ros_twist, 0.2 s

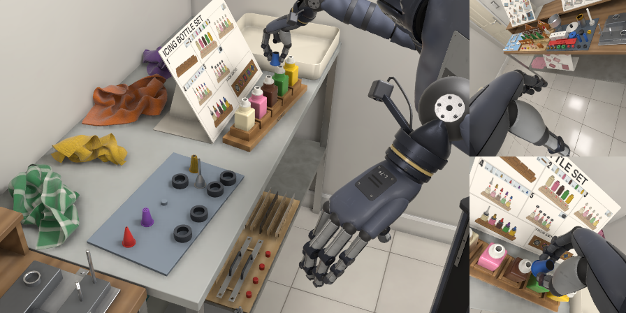R 105 -673 199, 0 0 -100, 52 -85 0, 16, tips 15 31 124, 24 63 125, 7 61 126, -10 42 56, -22 42 51. L 498 202 437, 0 0 -100, -100 0 0, 96, tips 15 12 123, 21 -106 124, 4 -106 125, -13 -107 122, -28 -104 102. Camera 856 610 997, -34 -71 -62, -90 44 0

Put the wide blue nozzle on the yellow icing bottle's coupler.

right_twist: {linear: {x: -0.180, y: -0.149, z: 0.037}, angular: {x: 0.00, y: 0.00, z: 0.07}}
right_gripper: {position: 0.001}
right_thumb: {thumb_x: 0.000, thumb_y: 0.000, thumb_z: 0.000}
right_index: {index_x: 0.000, index_y: 0.000, index_z: 0.000}
right_middle: {middle_x: 0.000, middle_y: 0.000, middle_z: 0.000}
right_ring: {ring_x: 0.000, ring_y: 0.000, ring_z: 0.000}
right_little: {little_x: 0.000, little_y: 0.000, little_z: 0.000}
left_twist: {linear: {x: 0.000, y: 0.000, z: 0.000}, angular: {x: 0.00, y: 0.00, z: 0.00}}
left_gripper: {position: 0.096}
left_thumb: {thumb_x: 0.000, thumb_y: 0.000, thumb_z: 0.000}
left_index: {index_x: 0.000, index_y: 0.000, index_z: 0.000}
left_middle: {middle_x: 0.000, middle_y: 0.000, middle_z: 0.000}
left_ring: {ring_x: 0.000, ring_y: 0.000, ring_z: 0.000}
left_little: {little_x: 0.000, little_y: 0.000, little_z: 0.000}
